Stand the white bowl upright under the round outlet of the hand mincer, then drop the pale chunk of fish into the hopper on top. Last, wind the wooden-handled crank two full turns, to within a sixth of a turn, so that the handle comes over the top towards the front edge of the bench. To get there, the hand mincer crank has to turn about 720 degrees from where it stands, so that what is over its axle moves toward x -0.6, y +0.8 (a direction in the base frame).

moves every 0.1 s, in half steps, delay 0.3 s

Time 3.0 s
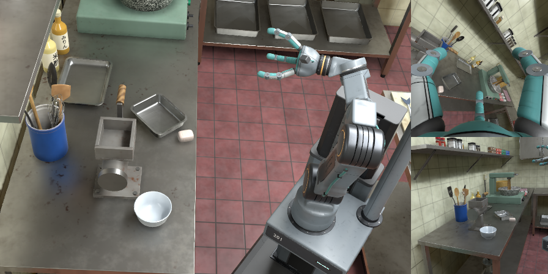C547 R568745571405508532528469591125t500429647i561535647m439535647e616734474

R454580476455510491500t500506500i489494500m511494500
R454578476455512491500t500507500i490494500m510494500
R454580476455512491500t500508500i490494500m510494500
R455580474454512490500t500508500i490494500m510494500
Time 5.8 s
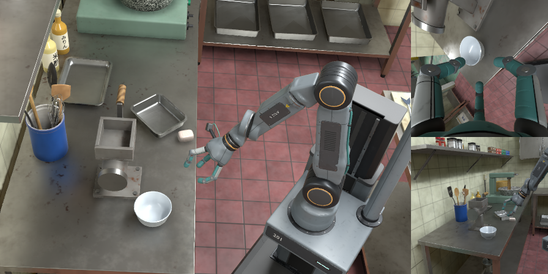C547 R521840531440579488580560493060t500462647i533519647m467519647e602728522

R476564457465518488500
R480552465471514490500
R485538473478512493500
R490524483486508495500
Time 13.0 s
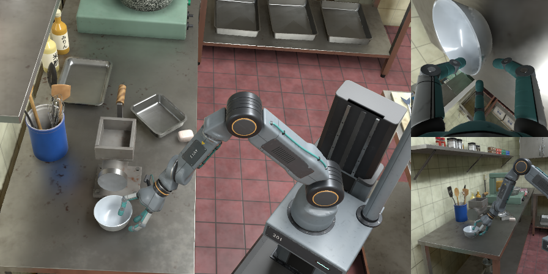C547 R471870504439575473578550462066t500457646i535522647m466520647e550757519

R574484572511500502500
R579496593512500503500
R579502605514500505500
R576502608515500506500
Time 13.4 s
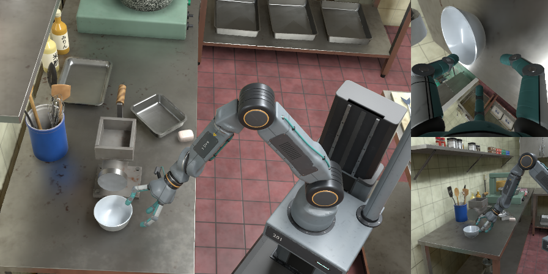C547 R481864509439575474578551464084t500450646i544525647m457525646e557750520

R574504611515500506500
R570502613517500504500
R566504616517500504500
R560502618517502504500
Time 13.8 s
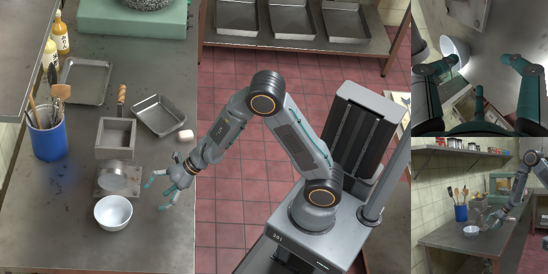C547 R494864528436574480576557468084t500450646i544525647m457525646e564746530

R556502620517502507500
R553502621517502507500
R552502623518502505500
R548502625517502504500
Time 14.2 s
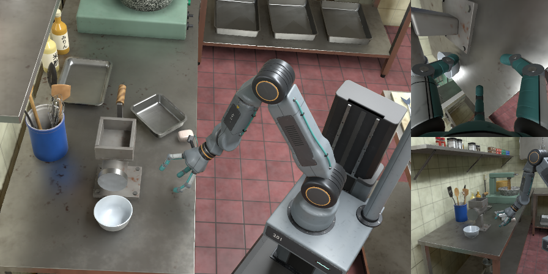C547 R505865548434574488574562474084t500450646i544525647m457525646e570745541

R545502625518502505500
R545502625517502507500
R543502624517502507500
R545504623517502507500
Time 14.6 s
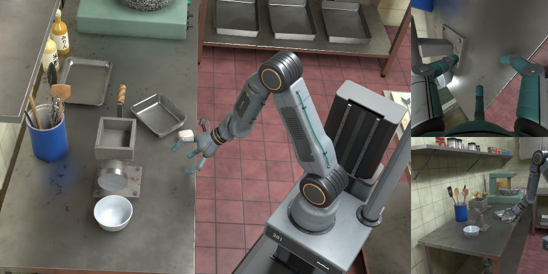C547 R515865573431572497571567481084t500450646i544525647m457525646e578746557

R541502618517502507500
R537502602515502506500
R527500584512502503500
R519502557509502501500
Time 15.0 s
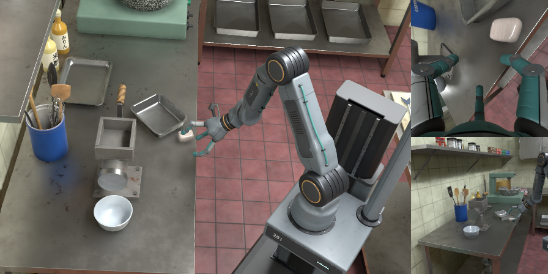C547 R523866595428569504568572487084t500450646i544525647m457525646e585750568

R512500535506502502500
hold
R502498504
hold
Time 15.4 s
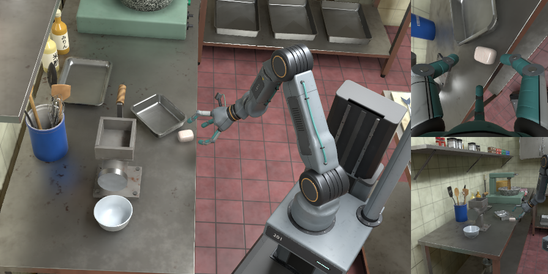C547 R526866607426567508567574491084t500450646i544525647m457525646e588752573

hold
hold
hold
R498498496
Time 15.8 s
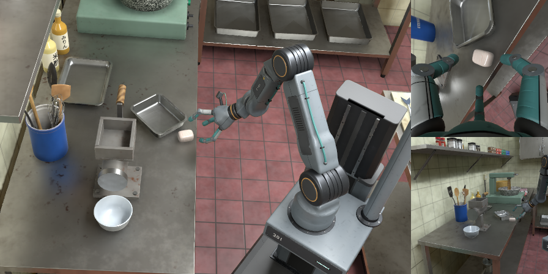C547 R527866609426567509566574491084t500450646i544525647m457525646e589753574

hold
hold
hold
R488508499501496498500t500505500i496497500m504497500
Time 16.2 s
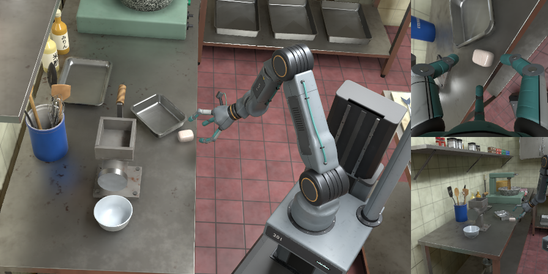C547 R527866608426567509566574491084t500450646i544525647m457525646e589753574

R474520502501492498500
R458534505499488497500t500505500i496497500m504498500
R450542509499486497500t500505500i496498500m504498500
R449546507t500505500i495498500m504498500
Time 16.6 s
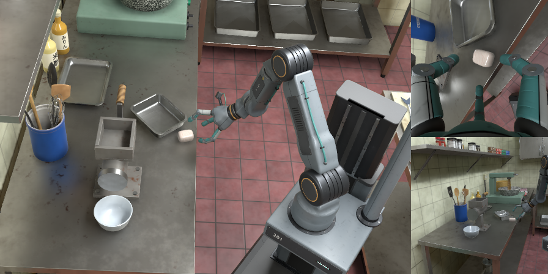C547 R526867608426567509567574492080t500452647i542524647m458524646e589753574

R452542503t500505500i495498500m504498500
R464534500t500505500i495497500m504498500
R474522499t500505500i496497500m504498500
R486512500t500505500i496497500m504498500
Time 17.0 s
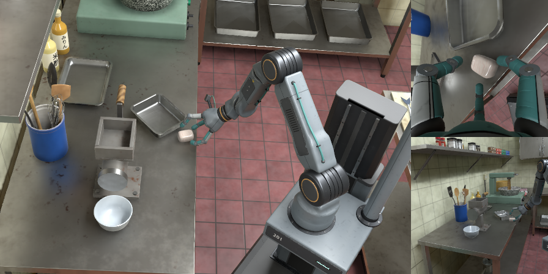C547 R517875610427568503568573497069t500458647i537522647m463521646e582760578

Rt500505500i495497500m504498500
Rt500505500i495498500m504498500
Rt500505500i495498500m504498500
Rt500505500i495497500m504498500
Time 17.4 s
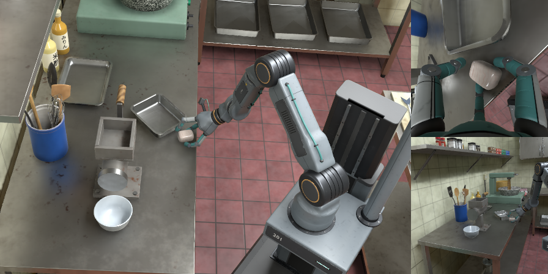C547 R513879610427568503568573497056t500465647i532518647m468518646e578765580

Rt500505500i495497500m504498500
Rt500505500i495497500m504498500
Rt500505500i495497500m504498500
Rt500505500i500500499m499500500
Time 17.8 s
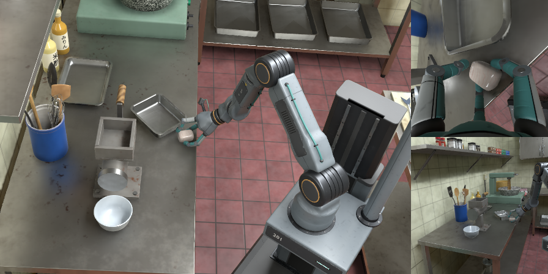C547 R513879610427568503568573497046t500470647i527516647m472516646e578765580

Rt500505500i500500499m499500500
Rt500505500
Rt500501500i498499500m502499500
Rt500503499i493496498m508496498
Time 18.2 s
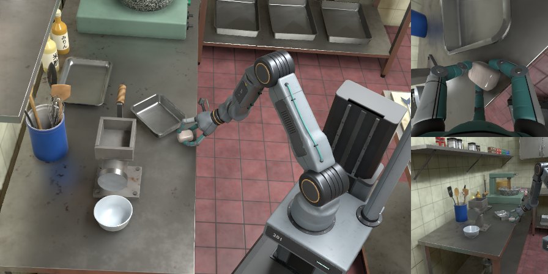C547 R513879610427568503568573497040t500477647i525514647m472516647e578765580

Rt500507496i488493495m514493495
Rt500510495i485492494m516491494
hold
Ri487494495
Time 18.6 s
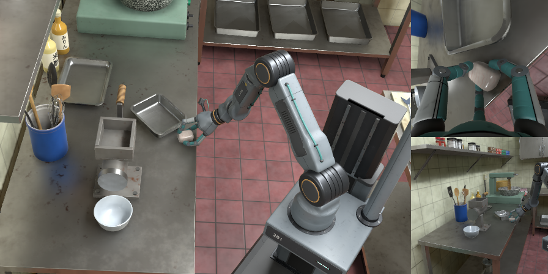C547 R513879610427568503568573497037t500478647i524513647m473515647e578765580

hold
hold
hold
R499482497
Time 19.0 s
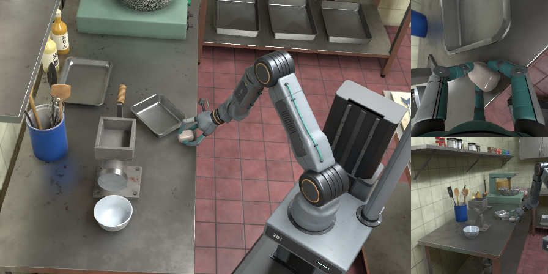C547 R513879610427568503568573497034t500480646i522512646m474514646e578765580

R501464496
R497442491500498500500
R491426484
R479412474499498497500
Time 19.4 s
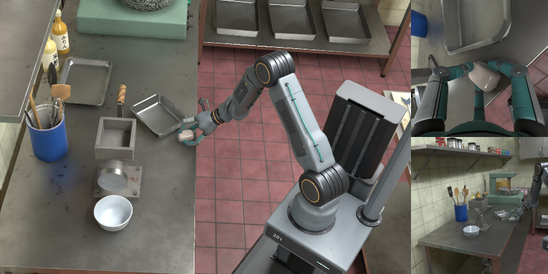C547 R513877610427568503568573497034t500480645i522512646m474514646e578763579

R468400461498498496500
R462392450499498494500
R458388445499498494500
R455388442497498493500
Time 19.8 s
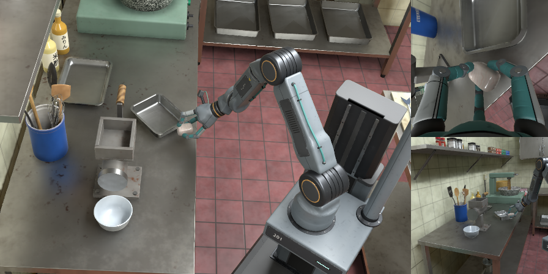C547 R510863606428569502569572497034t500480645i522512646m474514646e581754570

R453390441
R451392440496498495500
R450392439
R448394438498500496500
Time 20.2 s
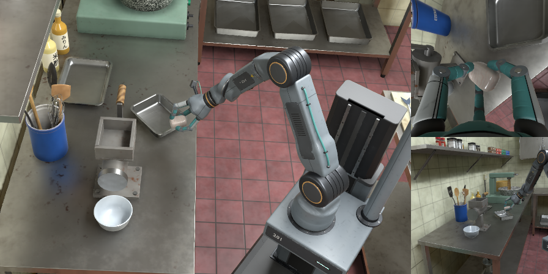C547 R503846598430571501571570497034t500480645i522512646m474514646e583745559

R445396436499500494500
R441400433499500494500
R438406431499500494500
R432416427498500496500
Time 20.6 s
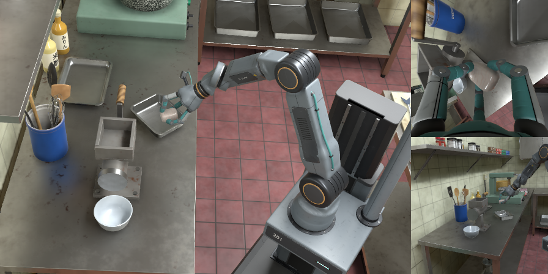C547 R494828587432573499573568497034t500480645i522512646m474514646e586738546

R422428423499500494500
R413446419500500493500i487495496
R407462417500502490500
R403482419500502490500
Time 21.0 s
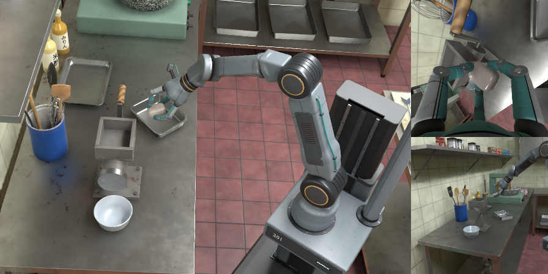C547 R481810573435576499576565497034t500480645i522512646m474514646e586735536

R405500423501502491500
R419522437502502494500
R438540453501502496500
R459552472
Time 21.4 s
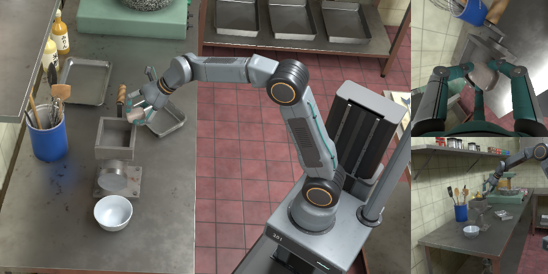C547 R465806560440580500580560496034t500480645i522513646m474514646e575739532

R474556485
R487548494
R495532497
R498516499
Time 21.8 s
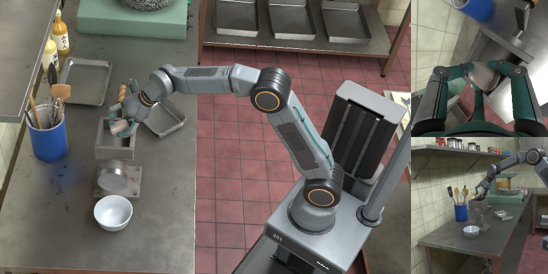C547 R456815553441581501581559496034t500480645i522513646m474514646e566745531

hold
hold
hold
hold
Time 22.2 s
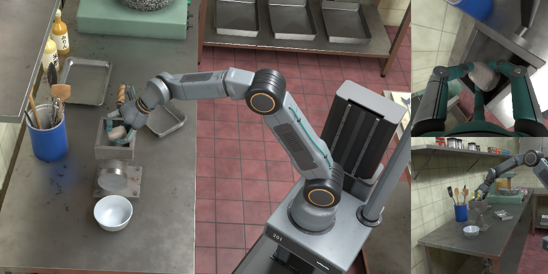C547 R455819553441581500581559496034t500480645i522513646m474514646e564746531

Rt499507497i487494494m515494494
R503498499
R504498501
hold
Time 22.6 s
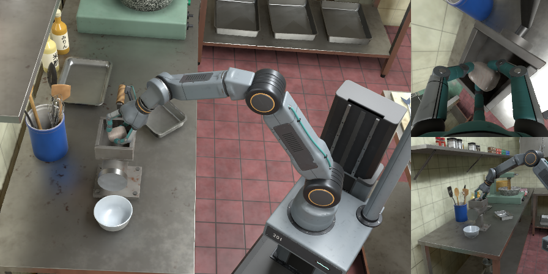C547 R455819553441581500581559496034t500480645i522513646m474514646e564746531

hold
hold
Rt500505498i491496496m511495496
Rt500502499i497499499m504498499
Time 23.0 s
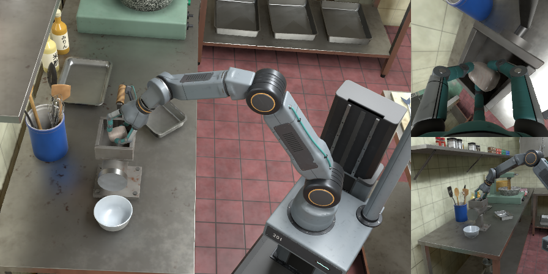C547 R455819553441581500581559496033t500480645i522512646m474514646e564746531

Rt500499500i501500500m499501500
Rt500497500i502501500m497502500
Rt500495500i504502500m496502500
Rt500484501i512507500m489507500
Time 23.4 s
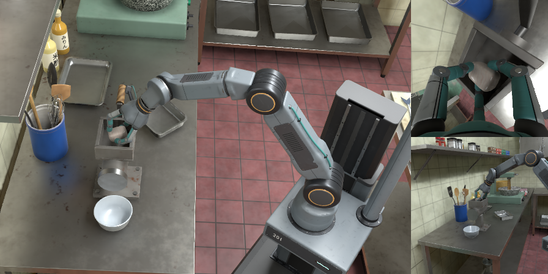C547 R455819553441581500581559496036t500479646i523513646m473514646e564746531

Rt500485501i513508500m489508500
Ri507505501m495504500
Rt500495500i501501500m502500500
Rm503498500
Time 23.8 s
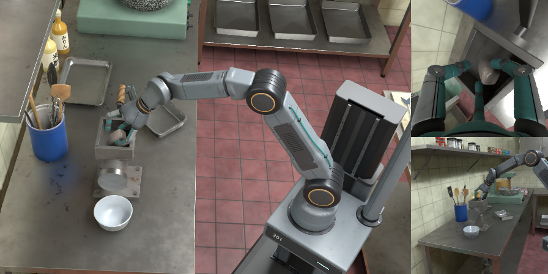C547 R455819553441581500581559496059t500466646i533519646m464520647e564746531

R501496498
R503482499m501499500
R506466502
R513448513
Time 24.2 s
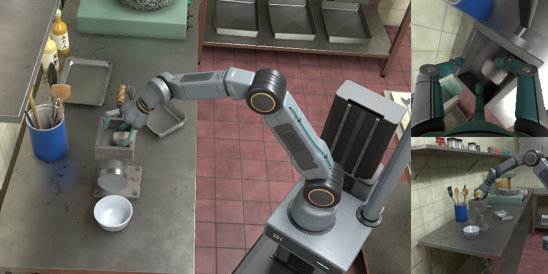C547 R455819553441581500581559496062t500461646i534520646m466520647e564746532

R519442530501500503500
R526448561503500507500
R532462587502498511500
R534480610503498514500
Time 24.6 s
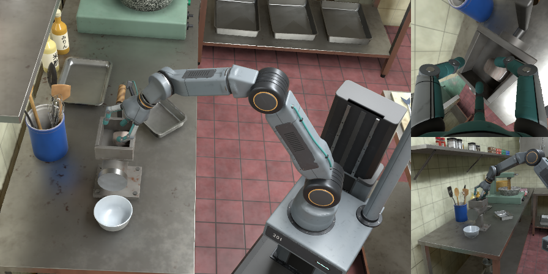C547 R456813554441581500581559496062t500461646i534520646m466519647e566745531

R529494621503498514500
R524504625504498515500
R517510623504498515500
R513512608503498514500
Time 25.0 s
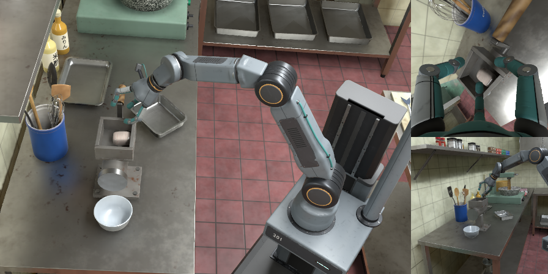C547 R462807573435576501576565497062t500461646i534520646m466519647e572743539

R508512588502500511500
R504508558503500507500
R502504536502500504500
R500502517
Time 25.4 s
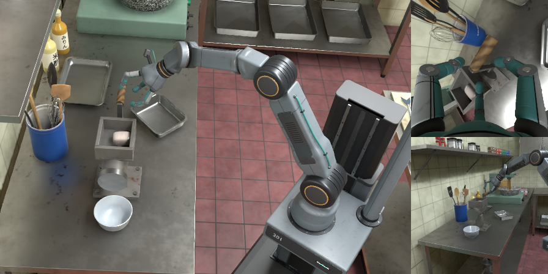C547 R464809593429571501571571499062t500461646i534520646m466519647e572746549

R501500506
hold
hold
hold
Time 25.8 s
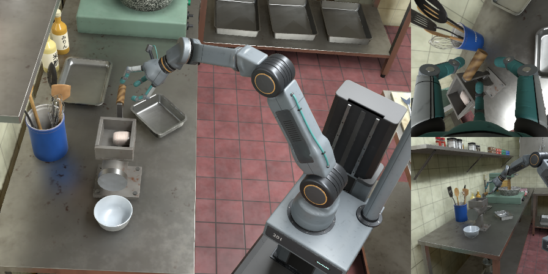C547 R464810598428569502569572500062t500461646i534520646m466519647e571748551

hold
hold
hold
R499498497
